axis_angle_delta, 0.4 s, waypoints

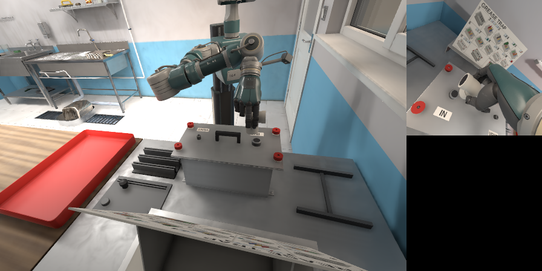R 548 -135 261, 1 0 -100, 86 -50 1, 29, tips 16 22 124, 24 67 125, 6 66 125, -10 43 56, -22 41 51. Base. Camera 1012 -396 587, -80 17 -58, 26 96 -9

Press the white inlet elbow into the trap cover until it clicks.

position: 0.1 2.3 -2.9; rotation: 0.70 0.19 0.69 0.6; gripper: 1.4; thumb: 0.5 3.8 -1.5; index: -0.3 -2.1 -0.8; middle: 0.0 -1.8 -0.8; ring: 0.0 -0.1 0.1; little: 0.1 0.0 0.1
base: 0.0 0.0 0.0
